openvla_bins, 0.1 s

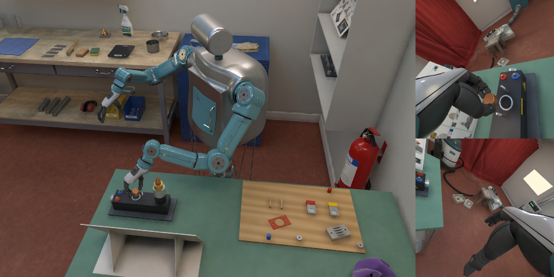R -489 -113 1772, 1 77 64, -83 37 -43, 96, tips 15 -12 123, 21 106 124, 4 106 125. L -320 228 1527, 2 77 63, 80 -40 46, 24, tips 15 -28 125, 24 -67 126, 6 -67 125. Base. Camera 1283, -1 -77 -64

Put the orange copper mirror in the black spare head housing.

128 128 128 128 128 128 255 128 128 128 128 128 128 128 128 128 126 129 132 128 127 127 25 128 128 128 128 128 128 128 128 128 128 128 128
